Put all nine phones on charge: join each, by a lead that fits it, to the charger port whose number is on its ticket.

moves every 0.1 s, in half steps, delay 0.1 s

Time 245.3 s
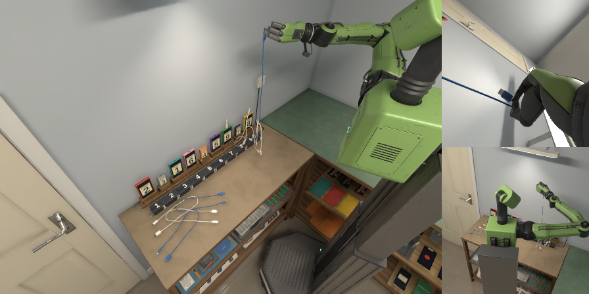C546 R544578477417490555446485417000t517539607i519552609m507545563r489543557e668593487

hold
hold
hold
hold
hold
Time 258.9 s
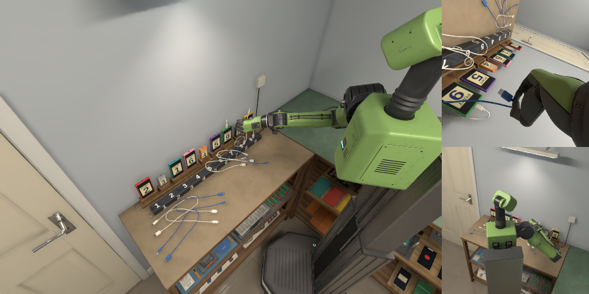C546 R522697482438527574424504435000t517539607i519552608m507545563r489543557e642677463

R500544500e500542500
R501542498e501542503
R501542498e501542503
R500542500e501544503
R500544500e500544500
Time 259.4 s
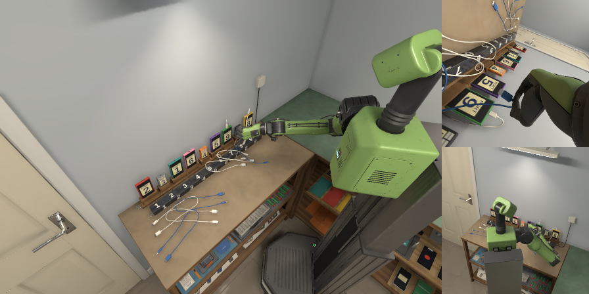C546 R522710482438527574424504435000t517539607i519552608m507545563r489543557e642691463

R500544500e500544500
R500542500e500544500
R500544500e500544500
R498544499e500544500
R498544499e500546500
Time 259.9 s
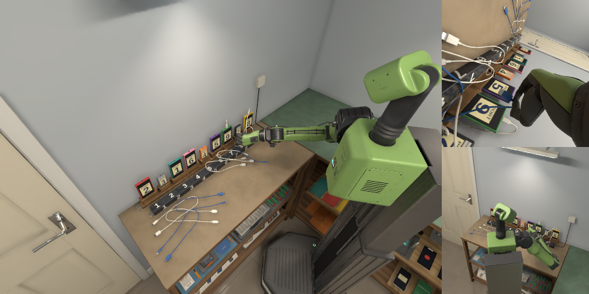C546 R522721482438527574424504435000t517539607i519552609m507545563r489543557e642703462

R500544500e500544500
R500540500e501540503
R501532498e501536507
R501520498e500524509
hold
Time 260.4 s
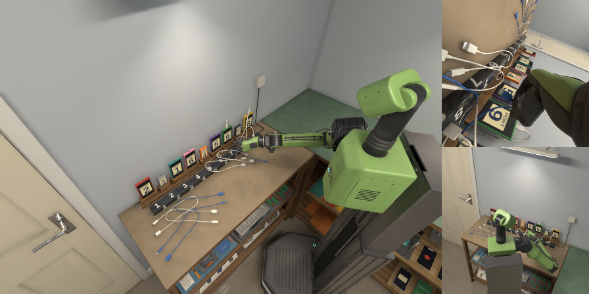C546 R522731482438527574424504435000t517539607i519552608m507545563r489543557e642711463

hold
hold
hold
hold
R486514517500502504500
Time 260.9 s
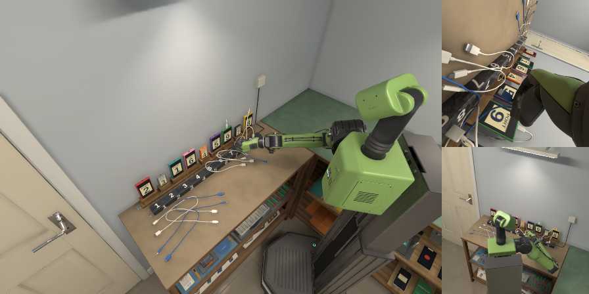C546 R522731482438527574424504435000t517539607i519552608m507545563r489543557e642712464

R473526533501504507500
R468538538502506508500
R473542529503504506500
R484530517
hold
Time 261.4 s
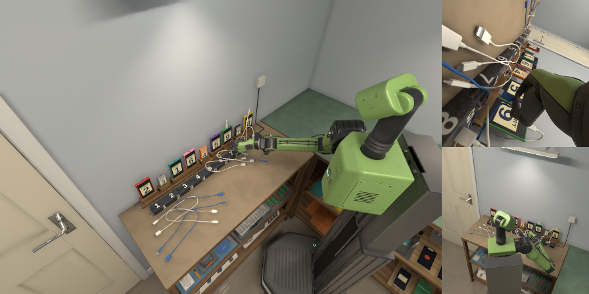C546 R516739489439522576422500437000t517539607i519552608m507545563r489543557e636719458

R500500500500500500500
hold
hold
R500502504
R501504510
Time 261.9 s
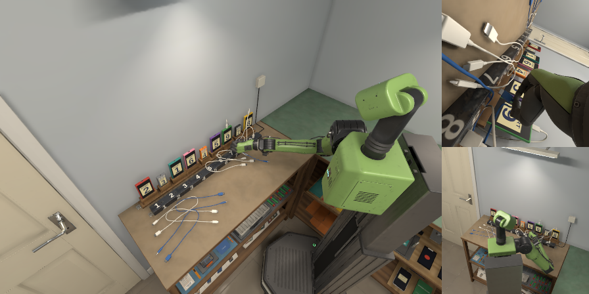C546 R516740490439522576422500438000t517539607i519552608m507545563r489543557e635719458

R501506507
R498510499500502500500
R493508487
R490504476
R487500470
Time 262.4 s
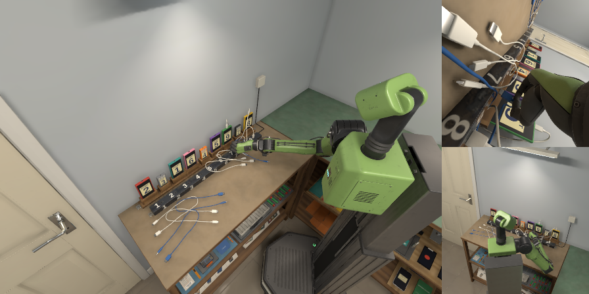C546 R515741489440522577421500438000t517539607i519552608m507545563r489543557e634721455

R486498467
R488498475
R493498487500500500500
R507498508
R519498524498498499500
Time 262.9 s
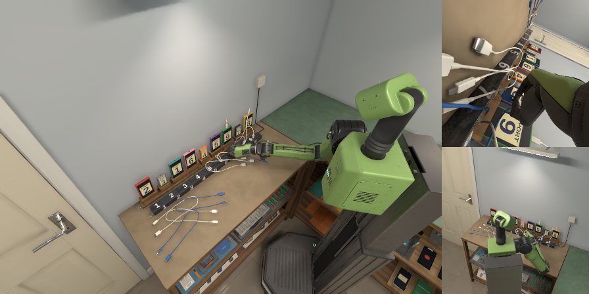C546 R513741484440522577421500439000t517539607i519552608m507545563r489543557e632724451

R522500526
R517500518499498497500
R509500509
hold
hold
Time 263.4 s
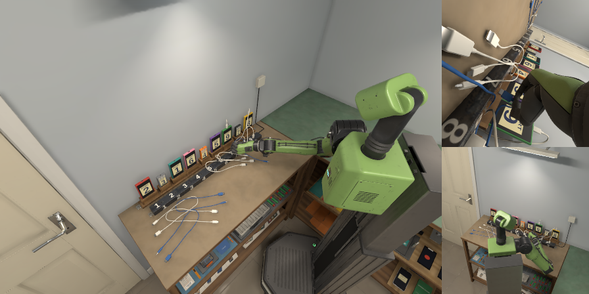C546 R517741489439523576422501438000t517539607i519552609m507545563r489543557e636720457

hold
hold
R496500503501500503500
R494502503
R495504502
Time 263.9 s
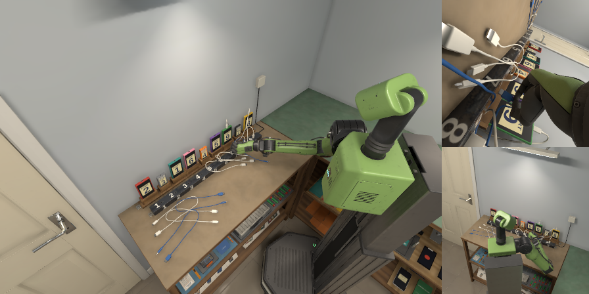C546 R516741489439522576422500438000t517539607i519552609m507545563r489543557e635720456

R497504501
R497506501
R500508500
R502508496
R506504494
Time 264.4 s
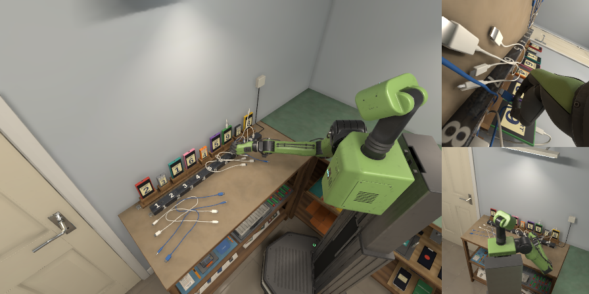C546 R515742489439522576422500438000t517539607i519551608m507545563r489543557e634721455

R507504492
R507506490499500497500
R507508490
R508510493
R505512496498500499500
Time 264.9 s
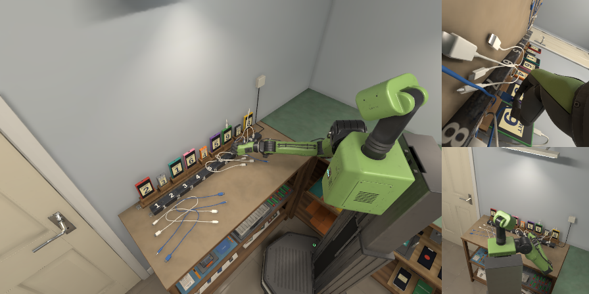C546 R517742487439522576422500437000t516539607i519551608m507545563r489543557e636720455

R504514497t505523483m500501499r500500499
hold
hold
hold
hold
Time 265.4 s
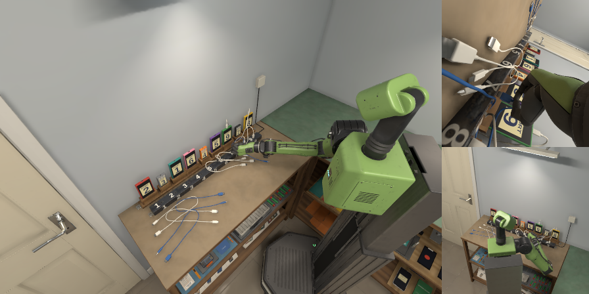C546 R517742487438522575423500437000t516539607i519551608m507546562r489543556e636720455

hold
R499504502
R496496503
R495492502500500500500
R497490501t505521485i505482485
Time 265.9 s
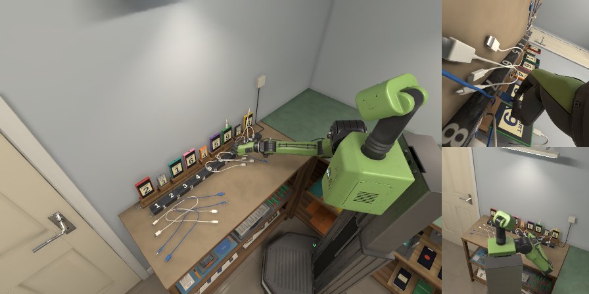C546 R517741487439523576422500437000t516540607i519550608m507546562r489543556e636720455

Rt504517489i503485489m500500499r500501499
R501496498t503512492i502489492
R498498499t503512493i502490493
hold
Rm500500501r500500501
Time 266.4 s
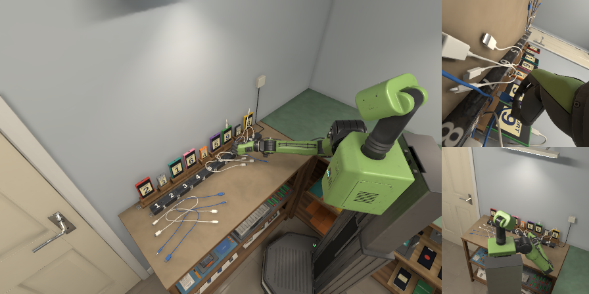C546 R516740487439522576422500437000t516540608i520550608m507546561r489544555e636720456

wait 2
R499500502
R496500503500502500500
R496502503
R497506501
R499508502
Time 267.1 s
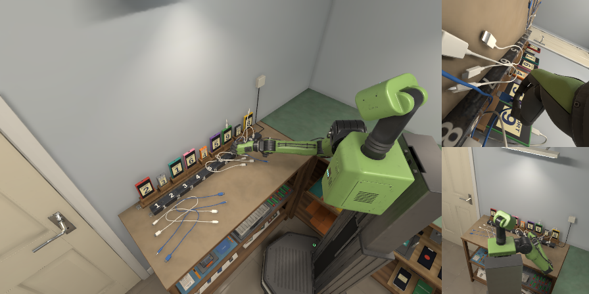C546 R516740487439522576422500438000t516540608i520550608m507546562r489544556e635720456

R500508500
R504506497
R506506494498500499500
R507506495t503514491i502488491r500499500
R507508495499500497500t504516489i503486489
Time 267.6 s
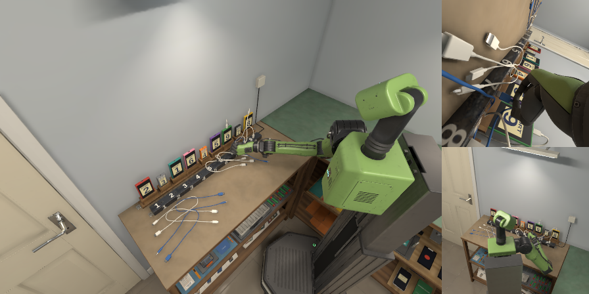C546 R516741487439522576422500437000t516540608i520550608m507546562r489544556e636721455

R506510497t504518488i503484488
R504512500t505520486i504483486
Rt505522484i504481484
Rt506523483i505480483
hold
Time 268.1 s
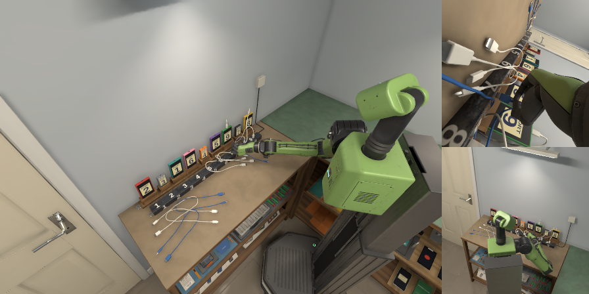C546 R517741486439523576422500437000t516540607i519550608m507546562r489543556e636720455

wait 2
R499504502
R499496502500500500500
R499490502
R500488500t505521485i504482485
Rt504517489i503485489m500500499r500501499
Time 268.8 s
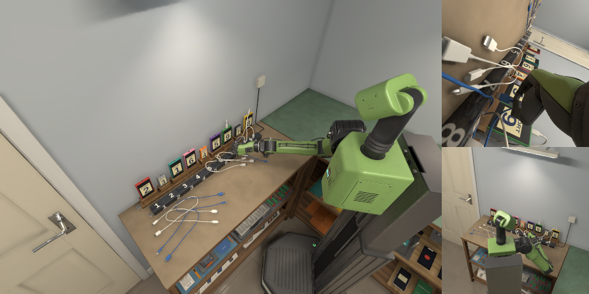C546 R517740487438523575423500437000t516540607i519550608m507546562r489543556e637720456

Rt503512492i502489492
Rt503511493i502489493
hold
Rm500500501r500499501
R500498500
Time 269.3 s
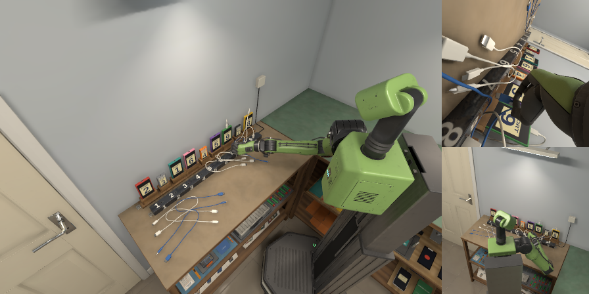C546 R517740486438523575423500437000t516540608i520550608m507546562r489544555e637720456

hold
hold
R497502501497502501500
R496502500494502503500
R494504499
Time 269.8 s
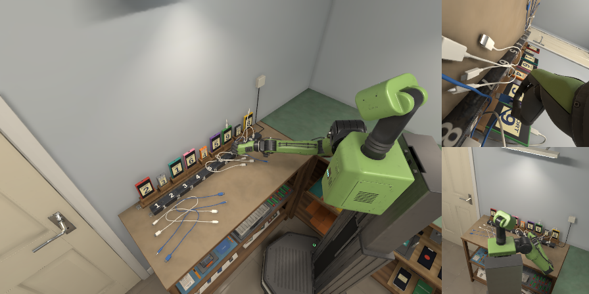C546 R516740487439524575422498437000t516540608i520550608m507546562r489543556e636720456

R496504500
R498506499
R500508500
R503508499
R505506498
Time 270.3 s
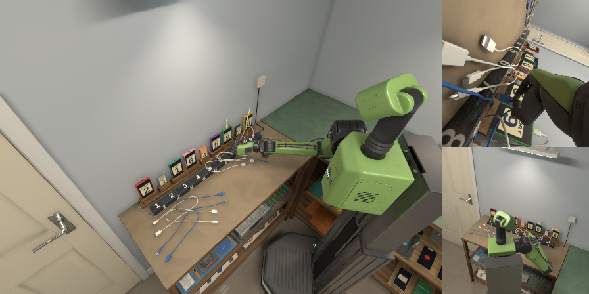C546 R516742487439524575422497437000t516540608i520550608m507546562r489543556e636721455

R508504498498500499500
R507506499t503513492i502489492
R506508501t504515490i503487490
Rt504517488i503485488
R504510502t505519486i504483486
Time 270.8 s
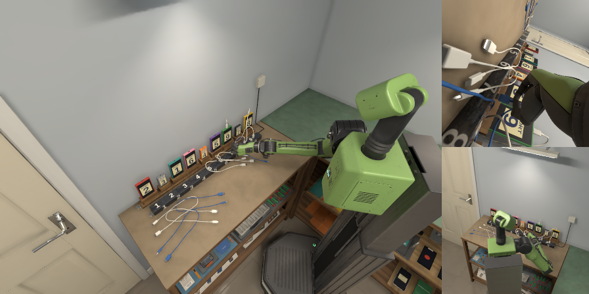C546 R517742486438524575422497437000t516540608i519550608m507546562r489543556e637720455

Rt505521485i504482485
Rt506522483i505480483
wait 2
R504512502
R504516505
R504520505
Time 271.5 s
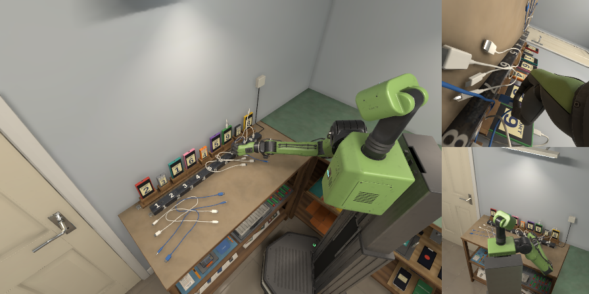C546 R517742486438524575422497437000t515541608i519550608m507546562r489543556e637720455

R504524505499502497500
R504526505
R504528505t506522483
R503530506
R504530505
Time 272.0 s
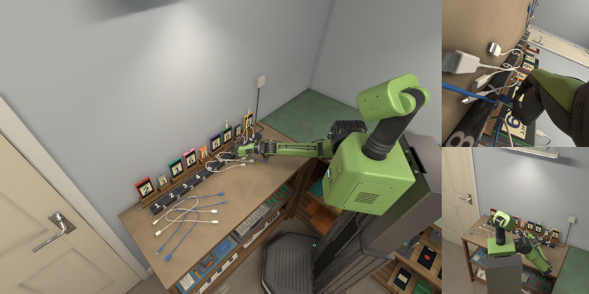C546 R517744486438524575422496437000t515541607i519550608m507546562r489543556e636721454

R504534505
R503538506
R495504504498500499500
hold
hold
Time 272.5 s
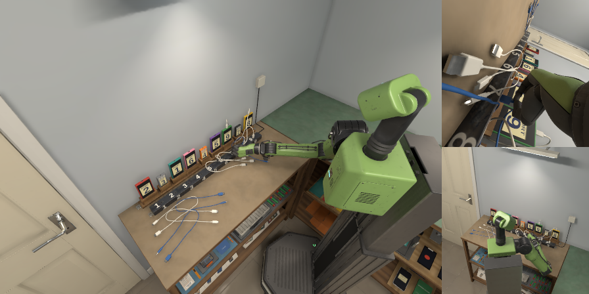C546 R517744486438524575422496437000t514541607i519550608m507546562r489543556e636721454

hold
hold
hold
R499510502
R499514502
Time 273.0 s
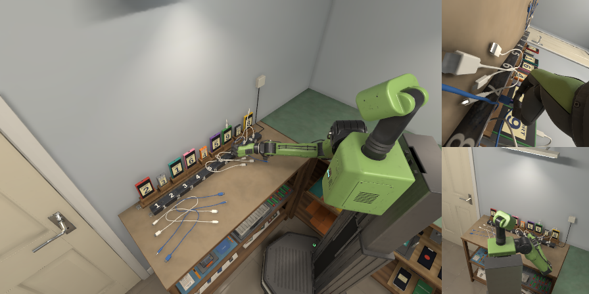C546 R517744486438524575423496437000t514541607i519550608m507546562r489543556e636721454

R501516503
hold
R500510504
R500506504
Rt506515489i503488488m500499503r501499502
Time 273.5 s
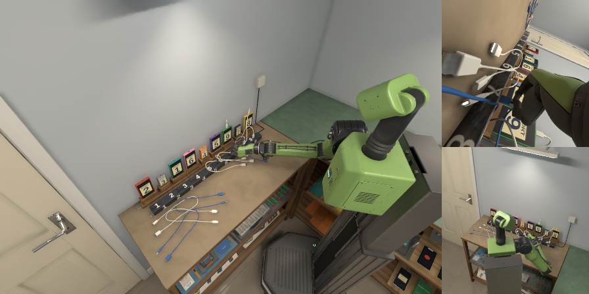C546 R516744486438523575423495437000t514541607i519550608m507546562r489543556e636722454

R500506504501500498500t504500496i500502496m499500505r501499505
Rt503490501i498513499m499499509r501497507
Rt503488501i498514501m500499505r500498507
Rt504487502m500500503r500499505
Rt505490502i499504501m500500502r500500503
